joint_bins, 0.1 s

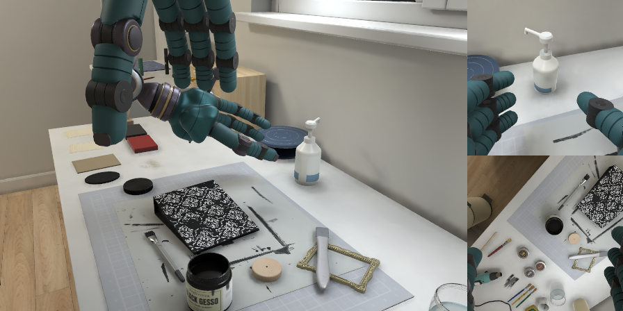R joints -38 57 -20 75 -2 59 -63, 737 145 352, 0 0 -100, 0 100 0, 202, tips 0 -119 232, 37 116 235, 0 116 235, -37 116 235. L joints 38 58 -2 111 -4 -64 74, 733 609 115, 78 43 -45, 48 -88 0, 99, tips 0 67 232, 37 -60 235, 0 -60 235, -37 -60 235. Torso joints 211. Camera 964 -273 465, -30 87 -39, 95 32 0

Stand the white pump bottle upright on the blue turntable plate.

128 128 128 128 128 128 128 255 128 128 128 128 128 128 128 128 128 128 128 128 128 129 128 127 128 128 128 116 128 130 129 128 124 129 128 124 129 128 124 129 128
